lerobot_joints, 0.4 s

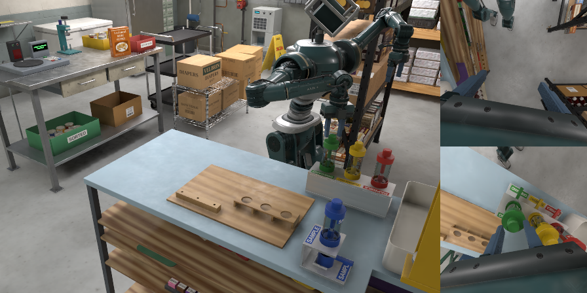R joints 86 78 -72 124 96 -102 82, 350 -334 257, 1 -1 -100, 58 81 0, 40. L joints -15 124 40 129 -51 85 -126, 304 246 351, 0 0 -100, -1 100 0, 110. Torso joints 484. Base. Camera 963 -1516 861, -64 61 -47, 69 73 1
{"right_j1.pos": 85.6, "right_j2.pos": 78.4, "right_j3.pos": -71.7, "right_j4.pos": 123.9, "right_j5.pos": 96.5, "right_j6.pos": -102.2, "right_j7.pos": 81.7, "right_grip.pos": 37, "left_j1.pos": -14.9, "left_j2.pos": 124.1, "left_j3.pos": 40.1, "left_j4.pos": 128.8, "left_j5.pos": -51.4, "left_j6.pos": 84.6, "left_j7.pos": -125.9, "left_grip.pos": 100, "t1.pos": 484.4, "forward.pos": 0.0, "left.pos": 0.0, "turn_left.pos": 0.0}

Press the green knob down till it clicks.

{"right_j1.pos": 86.8, "right_j2.pos": 78.1, "right_j3.pos": -70.6, "right_j4.pos": 123.4, "right_j5.pos": 97.8, "right_j6.pos": -104.0, "right_j7.pos": 82.4, "right_grip.pos": 30, "left_j1.pos": -14.8, "left_j2.pos": 124.1, "left_j3.pos": 40.1, "left_j4.pos": 128.8, "left_j5.pos": -51.4, "left_j6.pos": 84.6, "left_j7.pos": -125.9, "left_grip.pos": 100, "t1.pos": 484.5, "forward.pos": 0.0, "left.pos": 0.1, "turn_left.pos": 0.0}
